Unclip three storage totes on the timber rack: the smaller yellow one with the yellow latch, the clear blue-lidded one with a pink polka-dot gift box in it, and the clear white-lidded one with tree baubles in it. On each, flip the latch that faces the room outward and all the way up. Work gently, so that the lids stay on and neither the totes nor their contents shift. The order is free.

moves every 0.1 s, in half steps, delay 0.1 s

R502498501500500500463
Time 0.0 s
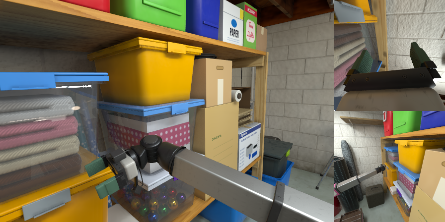C509 R448564364420525445559516421094e506556376

R509504509504502501500
R520514520512506501500
R540528537520514502500
R557538551529520501500
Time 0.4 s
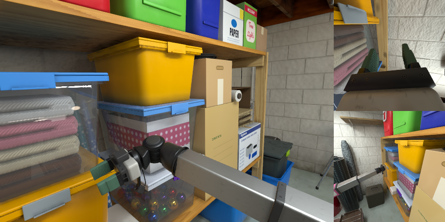C509 R451567367418528451555522420057e511558377

R567546561533522502500
R569548565536522501500
R566548565536524501500
R568546567536524501500
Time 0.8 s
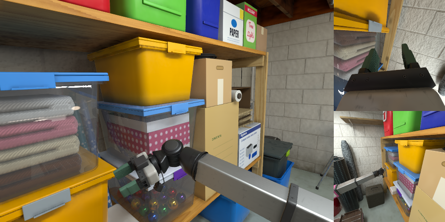C509 R463575378412535469544540420057e523562378

R566548565535524503500
R568548567535524503500
R568546567536524501500
R568544567536524501500
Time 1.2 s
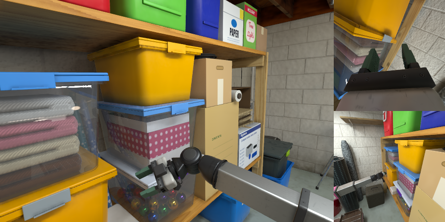C509 R478586393408538496529562427057e541571379

R568546567536524501500
R568546567536524501500
R567544568536524501500
R565544570535524503500
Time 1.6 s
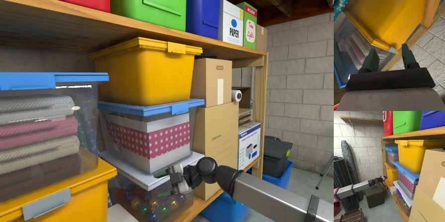C509 R490594404408536517519577439057e551578379

R565544570535524503500
R565544570536524501500
R564542569536524501500
R564542571534524500500
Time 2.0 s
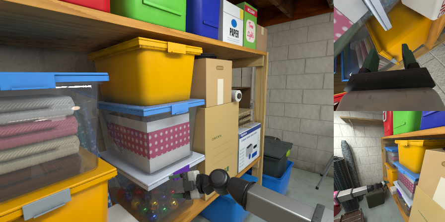C509 R503603418412527539509590458057e562589381

R562542575533524502500
R559542575535522503500
R549536568532520504500
R535528557526518502500
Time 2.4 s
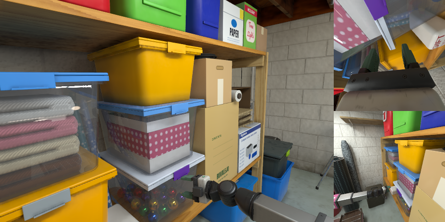C509 R516612433419514557502598480057e570602385

R524522549520514500500
R520520544518512499500
R512516541517512500500
R501512540516510502500
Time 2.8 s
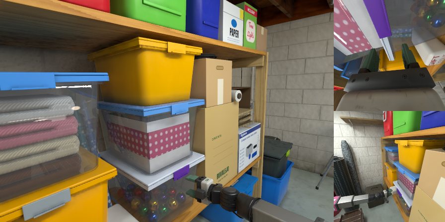C509 R521616442425505566501600494057e572611391

R494504528512508501500
R495500514
R499498502
hold
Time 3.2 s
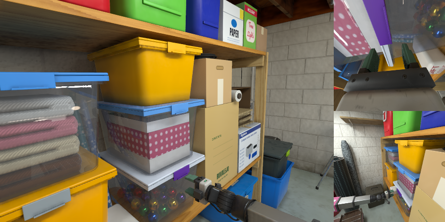C509 R520618447428500569500600500057e570615394

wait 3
R500498500
hold
hold
R497496528500500500463
R492494556500502500500
R480500572
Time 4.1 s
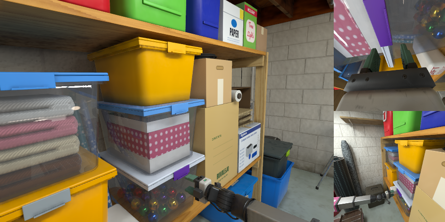C509 R520617452428500570500600500022e569615399

R470506565
R470508548
R479502529
R491498513
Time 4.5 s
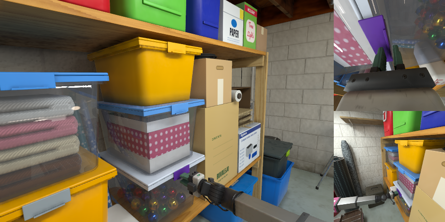C509 R514619462428500570500600500020e564616409

hold
hold
R498498499500500500480
hold
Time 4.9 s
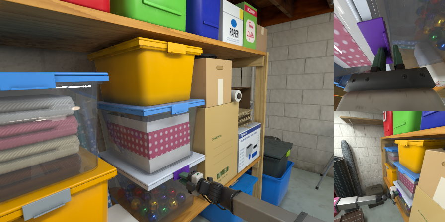C509 R514618463428500570500600500008e563616409

hold
R500496500
hold
R500498497495498496500
R502498497492500494500
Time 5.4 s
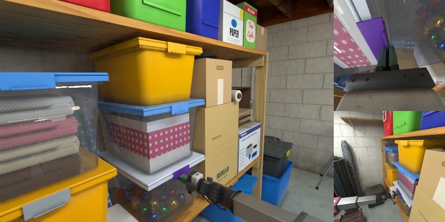C509 R514619463429500570500600500004e563616409

R502498497489498492500
R504498495489500492500
R505496494490500490500
R505496494490500490500
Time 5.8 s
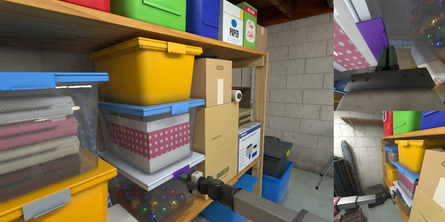C509 R514619462429509570507600494005e564611409

R506496492488500489500
R507496490485500487500
R507494490483500485500
R507494490482500484500
